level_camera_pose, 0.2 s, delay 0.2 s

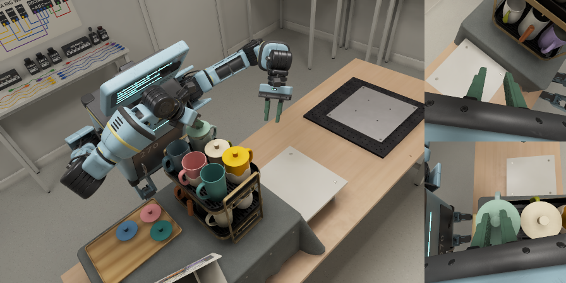R -162 677 789, 34 83 44, 78 1 -63, 17. L 94 784 888, -23 82 -53, -92 0 40, 31. Base. Camera 1237, -11 69 71, 99 16 0
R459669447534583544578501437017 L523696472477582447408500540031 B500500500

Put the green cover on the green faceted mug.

R459673447535583543577501437000
